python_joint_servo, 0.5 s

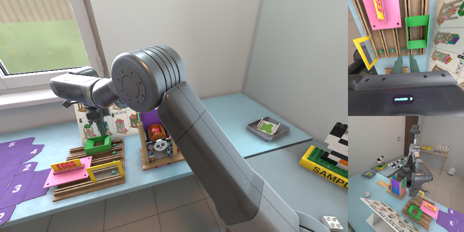R joints -41 53 42 0 85 -49, 608 387 903, -1 -1 -100, 100 -1 -1, 19. Torso joints 330. Base. Camera 21 242 1303, 81 -22 -54, -29 -96 -3
arm.servo_j([-0.712, 0.925, 0.733, 0.001, 1.490, -0.851])
arm.gripper.move(0.019)
torso.move(0.330)
base.move(0.000, 0.000, 0.000)

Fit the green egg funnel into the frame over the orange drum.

arm.servo_j([-0.758, 1.056, 0.619, 0.002, 1.467, -0.805])
